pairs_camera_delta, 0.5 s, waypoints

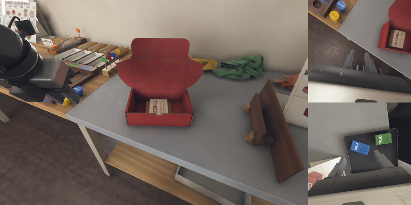R 787 157 199, 24 80 55, -42 60 -68, 84. L -215 -10 341, 2 41 91, 100 3 -4, 30. Base. Head 2 41. Camera 379, 0 -76 -66

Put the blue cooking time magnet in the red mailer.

R: position x=+5 y=+45 z=+35 rotation rx=+4.0 ry=+11.6 rz=+16.6 grip=+17 | L: position x=+0 y=+0 z=+0
